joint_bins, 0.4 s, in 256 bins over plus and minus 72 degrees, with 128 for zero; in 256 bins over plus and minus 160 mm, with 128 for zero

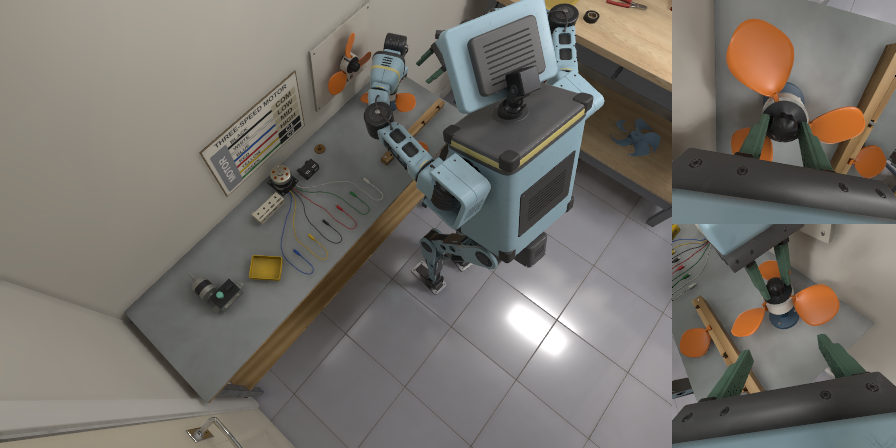R joints 122 53 -104 107 -67 39 -28, 535 -138 137, 24 68 -70, 94 -34 -1, 87. L joints 110 2 -79 59 -99 97 -25, 584 -5 110, 0 -1 -100, -99 -15 0, 40. Torso joints 431. Base. Camera -203 843 1406, 32 -22 -92, -62 -78 -3

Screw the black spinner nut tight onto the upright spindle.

128 128 128 128 128 128 128 202 126 128 131 128 125 130 218 93 128 128 128 128
